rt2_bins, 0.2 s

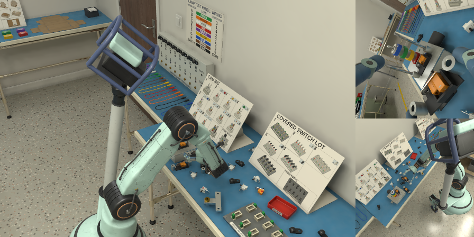R 307 389 158, -21 94 -28, 5 -27 -96, 110, tips 0 -54 148, 61 28 148, -62 29 147. Base. Camera 88 -1042 1284, 7 83 -55, 100 -9 -1

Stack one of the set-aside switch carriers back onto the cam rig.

0 117 151 152 128 128 137 84 128 128 128 128 128 128 128 128 128 128 128 128
